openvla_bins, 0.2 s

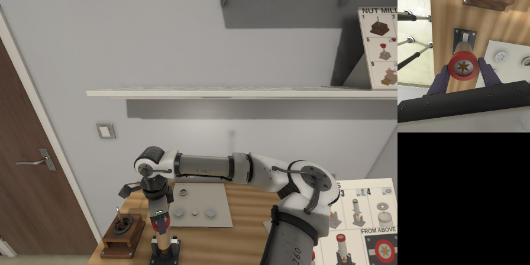R -121 283 430, 1 93 38, -35 -35 87, 57. Base. Camera 606, 0 -93 -38

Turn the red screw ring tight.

128 129 128 130 204 159 127 128 128 128
